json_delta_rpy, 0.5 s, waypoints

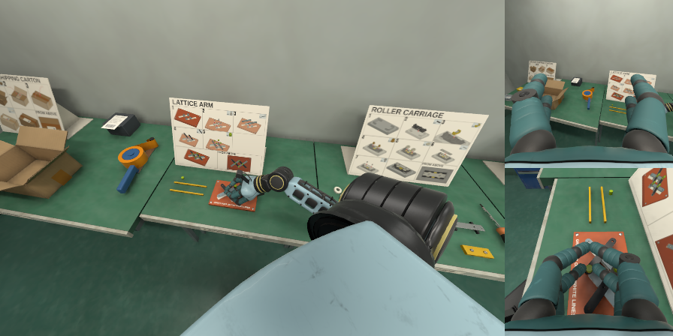R 422 -188 62, 59 53 -61, 67 -74 0, 0, tips 19 -5 131, 19 8 131, -19 12 131, -19 -12 131. L 377 376 540, 84 -55 -7, -55 -84 -1, 112, tips 19 66 131, 19 -66 131, -19 -66 131, -19 66 131. Base. Head -38 51. Camera 111 -46 628, 49 -39 -78, -62 -78 0

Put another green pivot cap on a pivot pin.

{"right": {"position": {"x": -0.6, "y": 0.4, "z": -2.8}, "thumb": {"thumb_x": 0.0, "thumb_y": 2.2, "thumb_z": -1.0}, "index": {"index_x": 0.0, "index_y": -4.5, "index_z": -1.7}, "middle": {"middle_x": 0.0, "middle_y": -4.9, "middle_z": -1.8}, "ring": {"ring_x": 0.0, "ring_y": 5.0, "ring_z": -1.9}}, "left": {"position": {"x": 0.2, "y": 0.5, "z": -0.2}}}
